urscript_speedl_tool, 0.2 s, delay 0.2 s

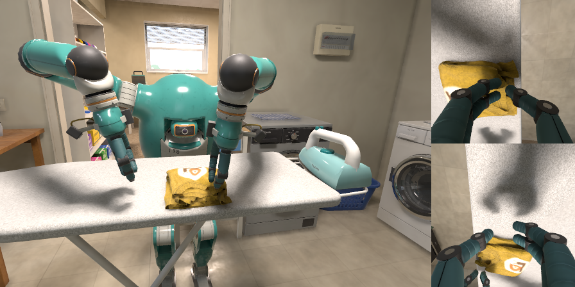R -191 214 507, 25 97 5, -39 6 92, 30, tips 0 -24 145, 12 23 146, -12 23 147. L 9 228 502, -15 98 11, 7 13 -99, 6, tips 0 12 145, 12 -11 147, -12 -11 146. Camera 1165, 1 28 96, 100 -2 0

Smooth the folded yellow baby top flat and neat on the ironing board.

speedl(in_tool([-0.076, 0.021, -0.002, -0.05, 0.04, 0.16]), a=5) # right
rq_move(194) # right
set_thumb([0.000, 0.000, 0.000]) # right
set_index([0.000, 0.000, 0.000]) # right
set_middle([0.000, 0.000, 0.000]) # right
speedl(in_tool([-0.013, -0.064, -0.019, -0.04, -0.06, -0.06]), a=5) # left
rq_move(196) # left
set_thumb([0.000, 0.000, 0.000]) # left
set_index([0.000, 0.000, 0.000]) # left
set_middle([0.000, 0.000, 0.000]) # left
